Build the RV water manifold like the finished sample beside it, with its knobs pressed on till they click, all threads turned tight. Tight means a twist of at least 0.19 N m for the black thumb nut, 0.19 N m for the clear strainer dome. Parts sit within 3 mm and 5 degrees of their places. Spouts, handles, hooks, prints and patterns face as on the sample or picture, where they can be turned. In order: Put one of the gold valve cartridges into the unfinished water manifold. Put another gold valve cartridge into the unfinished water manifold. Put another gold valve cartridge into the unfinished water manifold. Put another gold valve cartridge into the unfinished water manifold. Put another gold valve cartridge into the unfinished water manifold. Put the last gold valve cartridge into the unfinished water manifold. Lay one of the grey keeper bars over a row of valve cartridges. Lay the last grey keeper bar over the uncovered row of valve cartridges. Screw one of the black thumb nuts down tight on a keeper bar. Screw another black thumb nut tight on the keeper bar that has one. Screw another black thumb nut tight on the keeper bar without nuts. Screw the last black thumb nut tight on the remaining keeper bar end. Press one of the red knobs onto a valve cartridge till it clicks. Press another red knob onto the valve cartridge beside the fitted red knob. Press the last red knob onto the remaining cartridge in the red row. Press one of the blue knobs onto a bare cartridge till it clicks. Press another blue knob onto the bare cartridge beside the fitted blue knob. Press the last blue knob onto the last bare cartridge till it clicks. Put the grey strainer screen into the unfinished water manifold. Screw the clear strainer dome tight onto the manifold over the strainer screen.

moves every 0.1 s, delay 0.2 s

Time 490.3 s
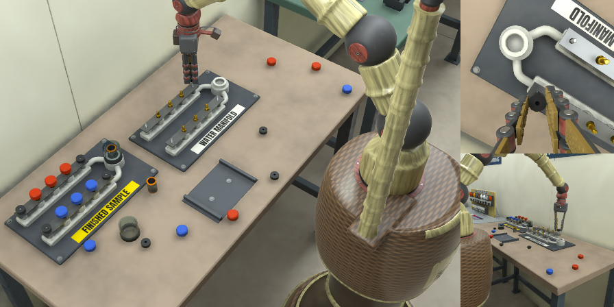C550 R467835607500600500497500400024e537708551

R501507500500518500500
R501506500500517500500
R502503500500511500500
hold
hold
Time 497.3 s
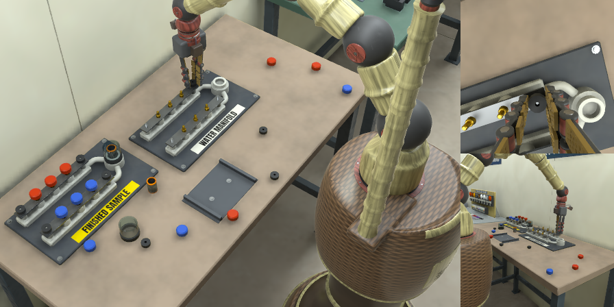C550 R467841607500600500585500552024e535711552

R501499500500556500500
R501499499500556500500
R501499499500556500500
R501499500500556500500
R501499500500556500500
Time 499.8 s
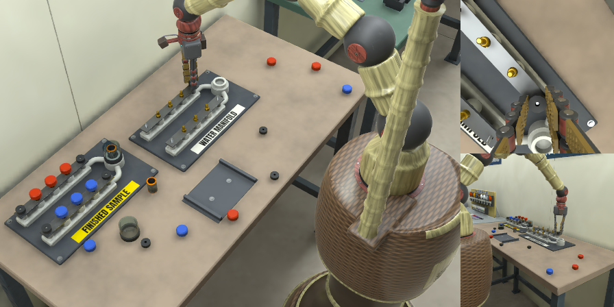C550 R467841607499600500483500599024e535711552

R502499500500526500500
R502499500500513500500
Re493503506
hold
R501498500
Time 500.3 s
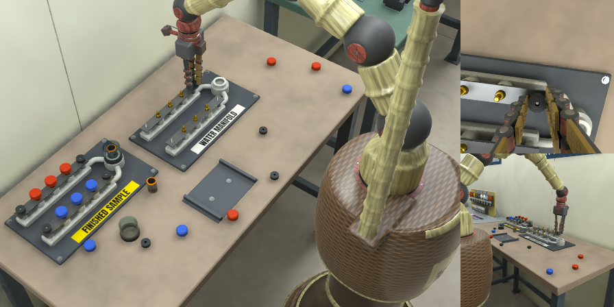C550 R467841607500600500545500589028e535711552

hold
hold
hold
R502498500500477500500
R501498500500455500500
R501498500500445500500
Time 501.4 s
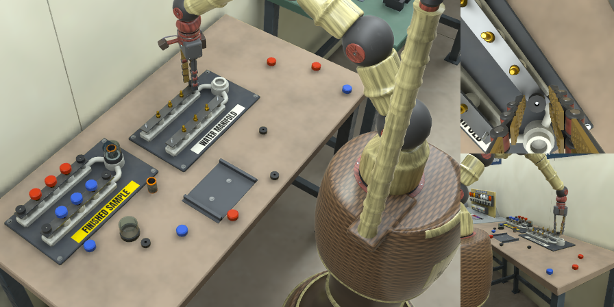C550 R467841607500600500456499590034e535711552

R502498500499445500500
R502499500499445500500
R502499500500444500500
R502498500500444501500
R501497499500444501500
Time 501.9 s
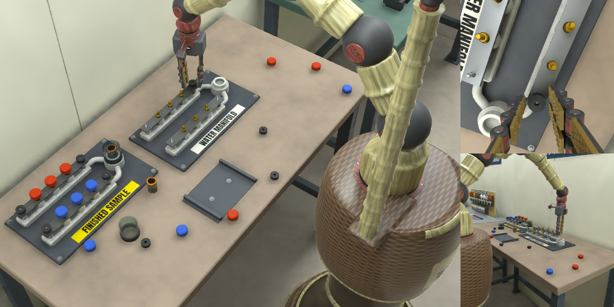C550 R467841607500600500401500510034e535711552

R502498500500444500500
R502499500500444500500
R501499500500444500500
R501498500500444500500
R501498500500444500500
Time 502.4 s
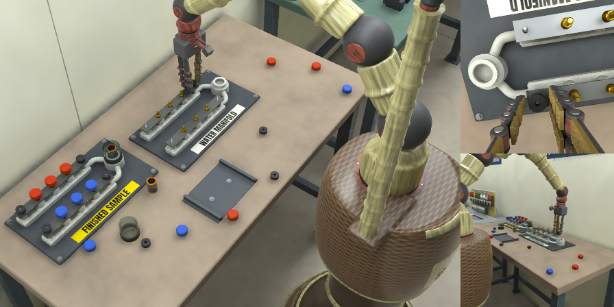C550 R467841607500600500440500420034e535711552

R502498500500444501500
R502498500500444501500
R502498500500445500500
R501498500500445500500
R501498500500444500500
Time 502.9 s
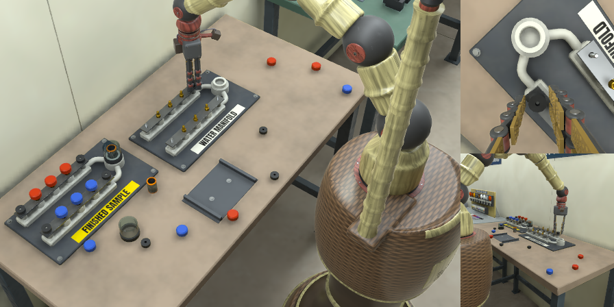C550 R467841607500600500537500407034e535711552

R501498500500444501500
R502498500500444501500
R502498500500444501500
R502498500500444500500
R501498500500447500466
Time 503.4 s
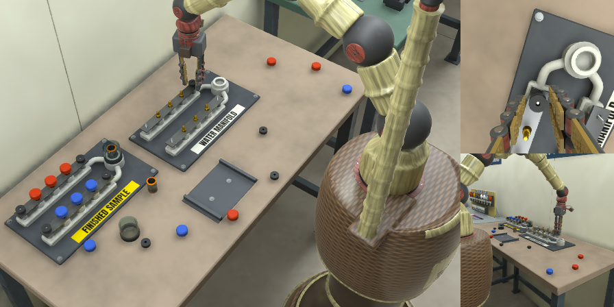C550 R467841607500600500598500482034e535711552

R501498499500459500500
R501498499500474501500
R502498500500487501500
hold
hold
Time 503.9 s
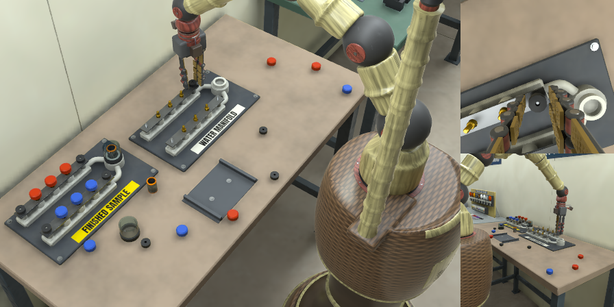C550 R467841607500600500581500559032e535711552

hold
hold
R501498500500523500500
R501498500500546500500
R501498500500555500500
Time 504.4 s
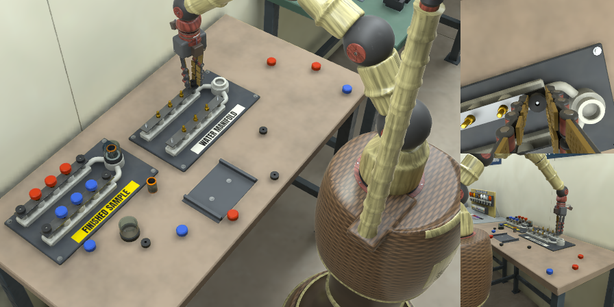C550 R467841607499600500579501562024e535711552

R501498500500556499500
R501498500500556499500
R501498500500556500500
R501498500500556500500
R501498500500556500500
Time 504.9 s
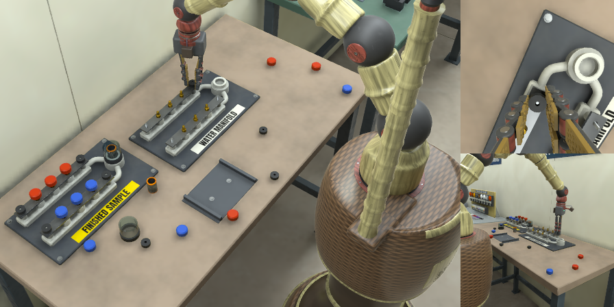C550 R467841607499600500597501474024e535711552

R501498500499556500500
R501498500499556500500
R501498500500556500500
R501498500499556500500
R501498500499556500500
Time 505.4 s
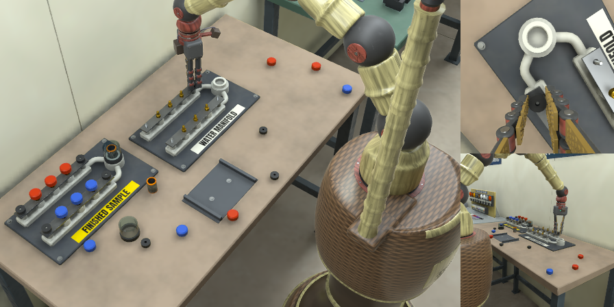C550 R467841607500600500528501404024e535711552

R501498500500556500500
R501498500500556500500
R501498500500556500500
R501498500500556500500
R501498500500556500500
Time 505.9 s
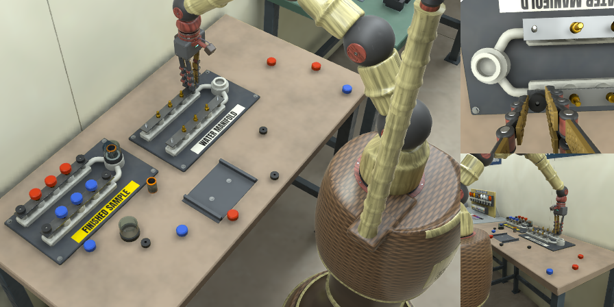C550 R467841607500600500433500426024e535711552

R501498500500556500500
R501499500500556500500
R501499500500556500500
R501499501500556500500
R501499501500556500500
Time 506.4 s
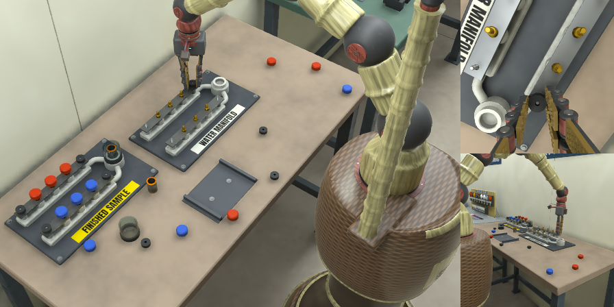C550 R467841607500600500402500518024e535711552

R501499501500556500500
R501499501500556500500
R501499501500556500500
R501499501500556500500
R501499500500554500510
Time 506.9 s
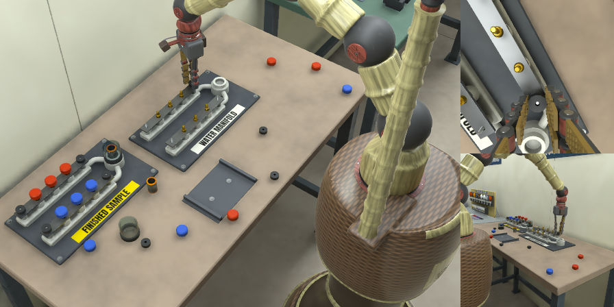C550 R467841607499600500464500593024e535711552

R501499500500542500500
R501499500500526500500
R502499500500512500500
R502498500500504500500
hold
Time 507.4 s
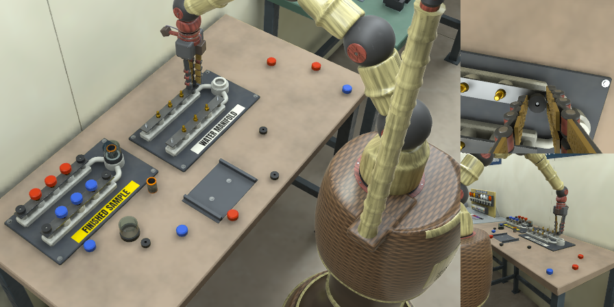C550 R466841607499600500543500590030e535711552

hold
hold
hold
R502498500500478500500
R502498500500455500500
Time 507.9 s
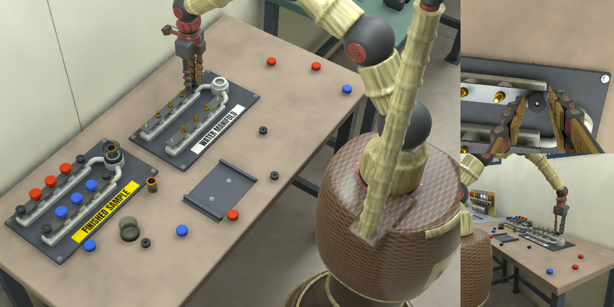C550 R467841607500600500546500589034e535711552

R502498500500445500500
R502498500500444500500
R501498500500444500500
R501498499500444500500
R502499499500444500500
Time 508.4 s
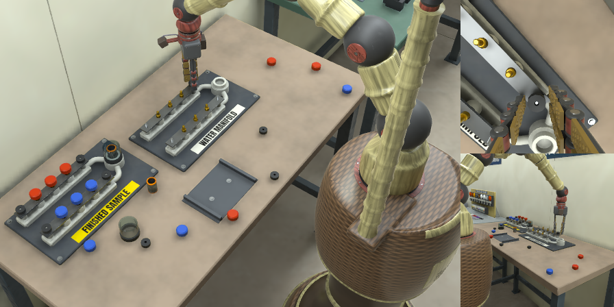C550 R467841607500600500466500594034e535711552

R502498500500444500500
R502498501499444500500
R501498500499444500500
R502499500500444500500
R502498500500444501500
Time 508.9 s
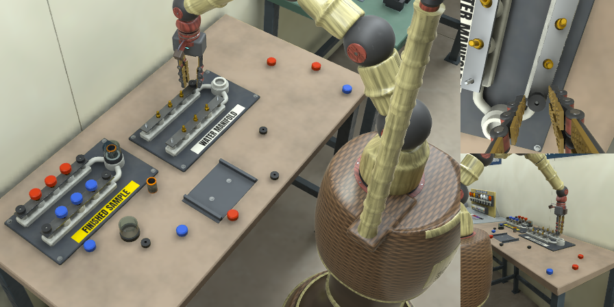C550 R467841607500600500402500520034e535711552

R502498500500444501500
R501498500500445500500
R501498500500445500500
R501498500500444500500
R502498500500444500500
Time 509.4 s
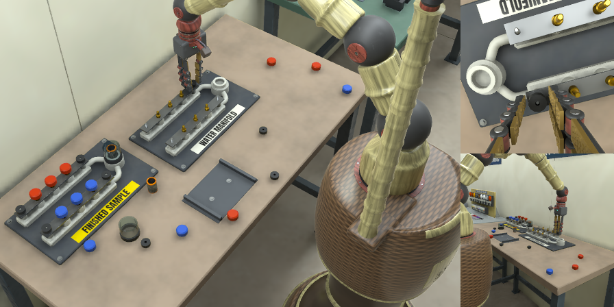C550 R467841607500600500431500428034e535711552

R502498499500444500500
R502498499500444501500
R502498500500444501500
R501498501500444500500
R501498500500444500500
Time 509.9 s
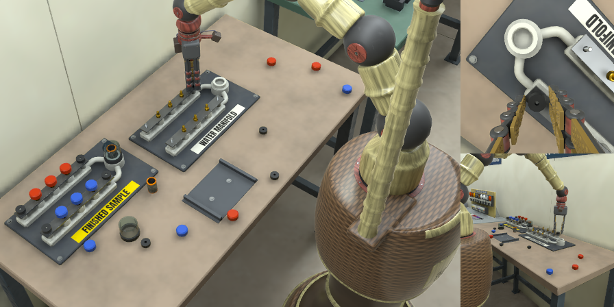C550 R467841607500600500526500403034e536711552

R501499499500444500500
R502498500500444501500
R502498500500445501500
R502498500500445500500
R501498500500444500500
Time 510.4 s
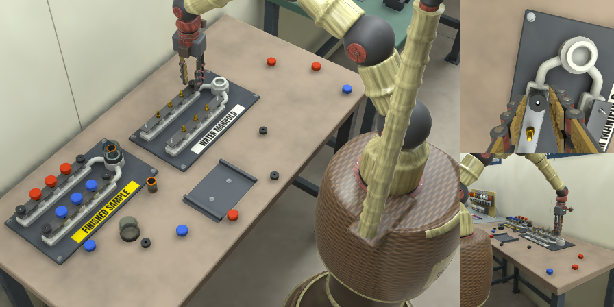C550 R467841607500600500596500472034e535711552

R501498500500446501466
R502498500500459501500
R502498500500474500500
R501498500500487500500
Re494500504
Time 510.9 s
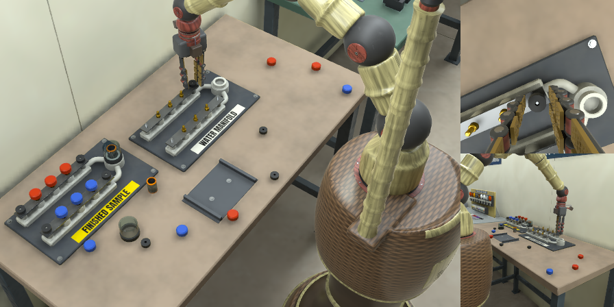C550 R467841607500600500583500555033e536711552

hold
hold
hold
hold
R502499500500523500500
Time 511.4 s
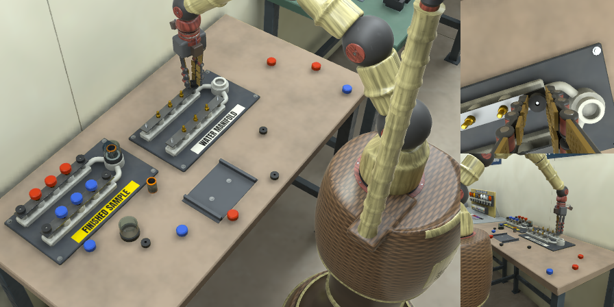C550 R467841607500600500579500561024e535711552

R502499500500546500500
R502499500500555500500
R502499500500555500500
R501499499500556500500
R501499499500556500500
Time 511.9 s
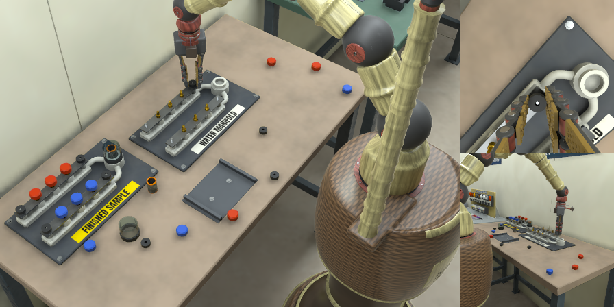C550 R467841607499600500600501504024e535711552

R501499499500556500500
R501499500500556500500
R501499500500556499500
R501499500500556500500
R501499500499556500500
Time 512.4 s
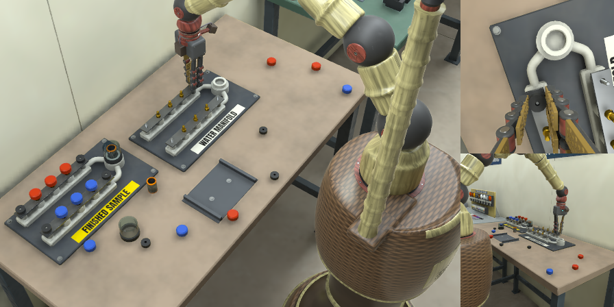C550 R467841607499600500555501417024e535710552

R501499500499556500500
R500499500500556500500
R500499500500556501500
R500499500500556501500
R501499500500556501500
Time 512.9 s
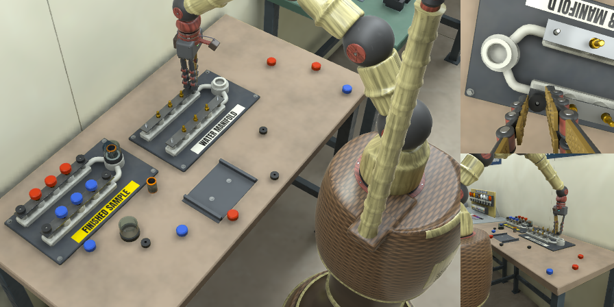C550 R467841607500600500458500409024e535711552

R501499501500556500500
R501499501500556500500
R501499501500556500500
R501499501500556500500
R501499501500556500500
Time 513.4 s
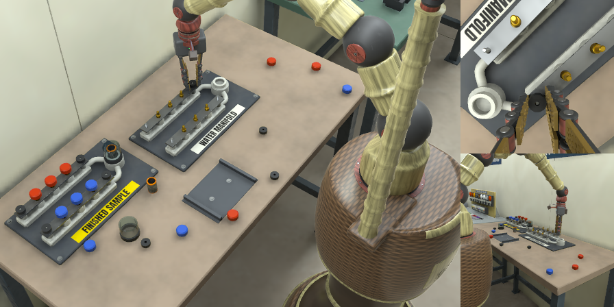C550 R467841607500600500401500488024e535711552

R501499501500556500500
R501499501500555500500
R501499501501555500500
R501499501500556500500
R501499501500556500500
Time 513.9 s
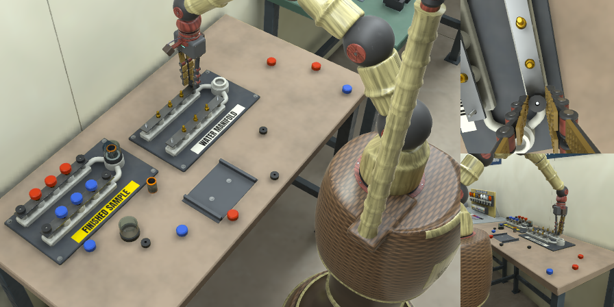C550 R467841607499600500437500578024e535711552

R502499501500556500500
R502499500500554500510
R502499500500541500500
R502499500500526500500
R502499500500513500500
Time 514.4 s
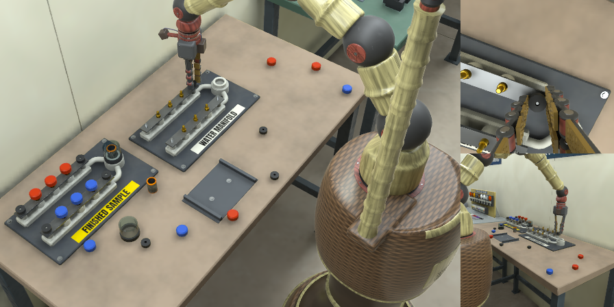C550 R467841607499600500531500595024e535711552

hold
hold
hold
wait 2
R501498500500477500500
R501498500500455500500
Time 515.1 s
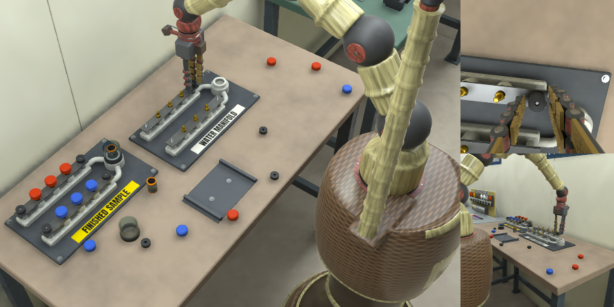C550 R467841607500600500546500589034e535711552

R501498500500445500500
R502498500500444500500
R502498500500444500500
R502498500500444500500
R501498500500444500500
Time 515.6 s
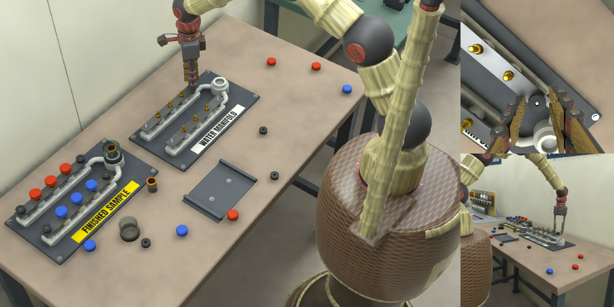C550 R467841607500600500476500597034e535711552

R501498500500444500500
R502498500499445500500
R502498500499445500500
R502498500500444501500
R501498500500444501500
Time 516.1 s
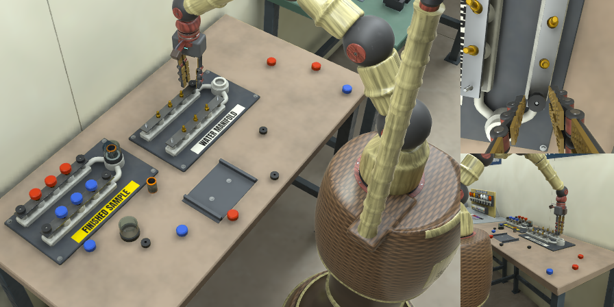C550 R467841607500600500405500530034e535711552

R502498500500444500500
R501499500500444500500
R501499500500444500500
R501498500500445500500
R502498500500445500500
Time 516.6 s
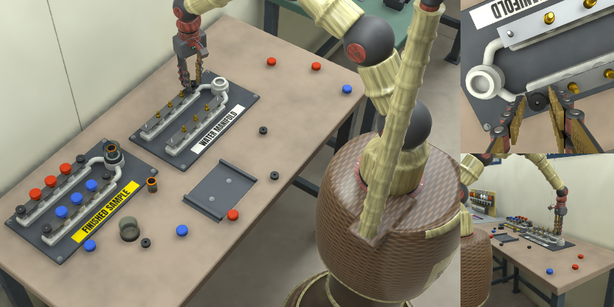C550 R467841607500600500424500434034e535711552

R502498500500444501500
R502498500500444501500
R502498500500444500500
R501498500500444500500
R501498500500444500500
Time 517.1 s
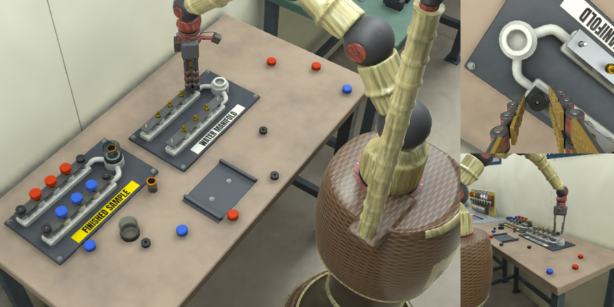C550 R467841607499600500516500401034e536711552

R501498500500445500500
R502498499500445501500
R502498499500444501500
R502498500500444500500
R501498500500444500500
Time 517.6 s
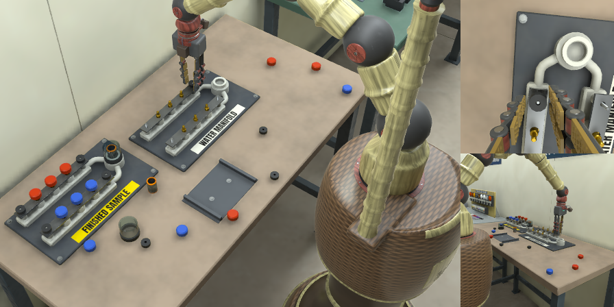C550 R467841607500600500592500461034e535711552

R501499500500447500466
R502499500500459501500
R502498500500474501500
R502498500500487500500
hold
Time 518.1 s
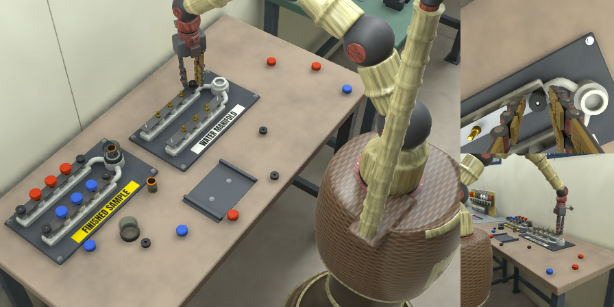C550 R467841607500600500586500552034e535711552

Re495501504
hold
hold
hold
R502498500500523500500
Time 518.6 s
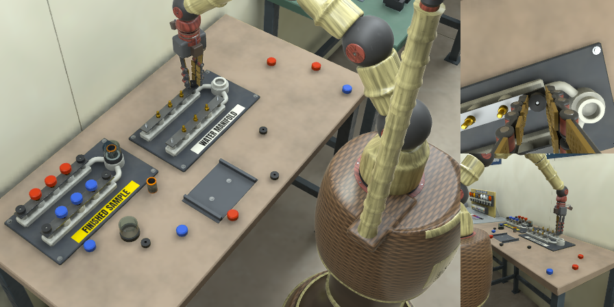C550 R467841607500600500579500561024e535711552

R502498500500546500500
R502498500500555500500
R501498500500555500500
R501498500500556500500
R501498500500556500500
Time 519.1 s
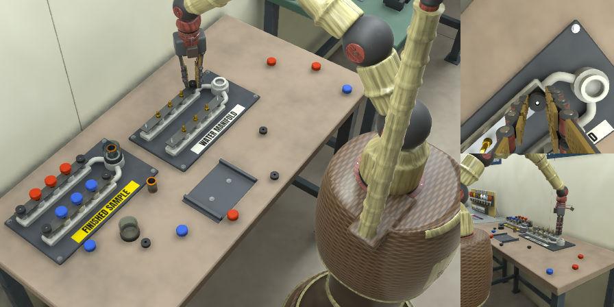C550 R467841607500600500599500514024e535710552

R501499500500556500500
R501499500500556500500
R501499500500556500500
R501499500500556500500
R501499500500556500500
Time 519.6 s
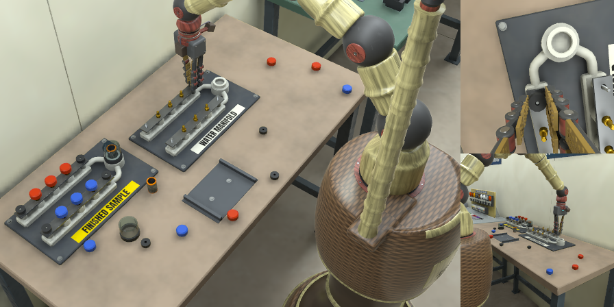C550 R467841607500600500563500423024e535711552

R501499500500556500500
R501499500500556500500
R501499500500556500500
R501499500500556500500
R501499500500556500500
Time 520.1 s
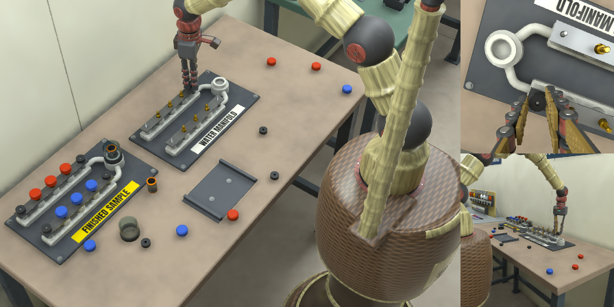C550 R467841607500600500467500406024e535711552

R501499500500556500500
R501499500500556500500
R501499500500556500500
R501499501500555500500
R501499501500555500500
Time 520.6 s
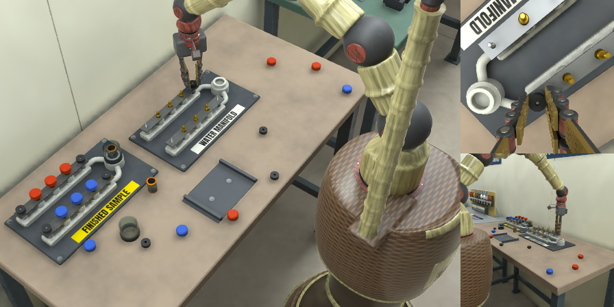C550 R467841607500600500402500479024e535711552

R501499501500556500500
R501499501500556500500
R501499501500555500500
R501499501500552500500
R501499500500547500500
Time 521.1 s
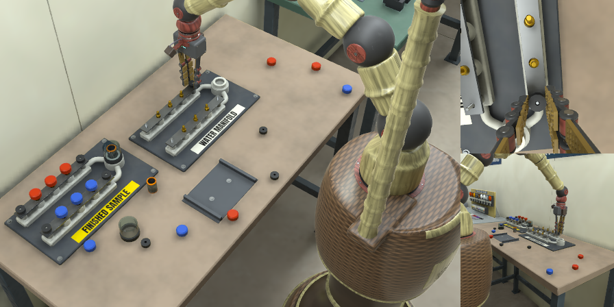C550 R467841607500600500430500571024e535711552

R501499501500542500500
R502499501500537500500
R501499501501531501500
R501499500501526500500
R501498500500516500500
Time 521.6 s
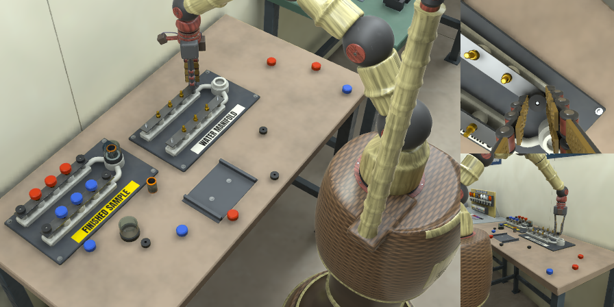C550 R467841607500600500501500600024e535711552

hold
hold
R502498500500501501513
hold
R502499500
